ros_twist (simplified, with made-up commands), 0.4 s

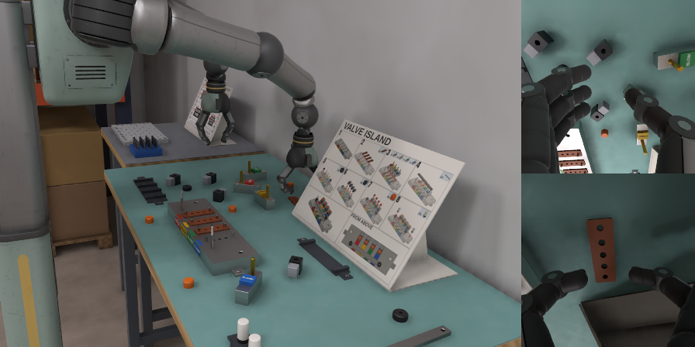R 624 -12 34, 0 0 -100, 99 -16 0, 39, tips 0 -29 129, 23 101 130, 0 27 131, -23 101 130. L 447 230 154, 0 0 -100, 99 -17 0, 35, tips 0 27 145, 23 -26 147, 0 -25 147, -23 -26 147. Base. Camera -54 -1141 534, 41 85 -32, 90 -43 4

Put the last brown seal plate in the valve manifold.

right_twist: {linear: {x: -0.003, y: 0.010, z: -0.071}, angular: {x: -0.02, y: 0.00, z: -0.04}}
right_gripper: {position: 0.039}
right_thumb: {thumb_x: 0.000, thumb_y: 0.000, thumb_z: 0.000}
right_index: {index_x: 0.000, index_y: 0.000, index_z: 0.000}
right_middle: {middle_x: 0.000, middle_y: 0.000, middle_z: 0.000}
right_ring: {ring_x: 0.000, ring_y: 0.000, ring_z: 0.000}
left_twist: {linear: {x: 0.000, y: 0.000, z: 0.000}, angular: {x: 0.00, y: 0.00, z: 0.00}}
left_gripper: {position: 0.035}
left_thumb: {thumb_x: 0.000, thumb_y: 0.000, thumb_z: 0.000}
left_index: {index_x: 0.000, index_y: 0.000, index_z: 0.000}
left_middle: {middle_x: 0.000, middle_y: 0.000, middle_z: 0.000}
left_ring: {ring_x: 0.000, ring_y: 0.000, ring_z: 0.000}
cmd_vel: {linear: {x: 0.000, y: 0.000}, angular: {z: 0.000}}
